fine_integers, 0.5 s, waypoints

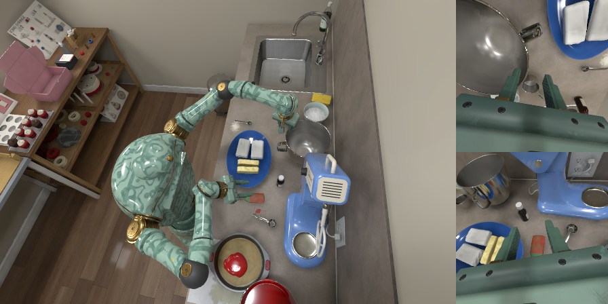R 461 12 1137, 75 34 -57, 41 -91 0, 46. L 594 348 1144, 6 14 -99, -93 37 0, 40. Base. Camera 553 -312 2130, -19 44 -88, 98 18 -12
46122,1227,113704,-25628,-5456,-13467,4580,59413,34751,114372,-16977,24906,1232,4000,0,0,0

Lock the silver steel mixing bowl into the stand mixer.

46188,1198,113696,-25629,-5464,-13468,4580,60703,36011,111372,-16977,24907,1232,3700,0,10,1
